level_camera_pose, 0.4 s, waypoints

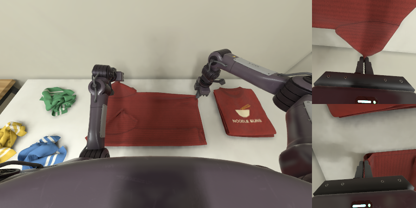R 269 611 441, 0 100 4, 0 4 -100, 4. L -233 530 510, 0 80 60, -100 0 0, 4. Base. Head 0 58. Camera 1482, 0 85 53, 100 0 0
R567653360500600504500504400004 L442633377500580560400500500004 B500500500 E500500

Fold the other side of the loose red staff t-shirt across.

R567650356500599511500511401000 L442624367500579562400500500006 E499500
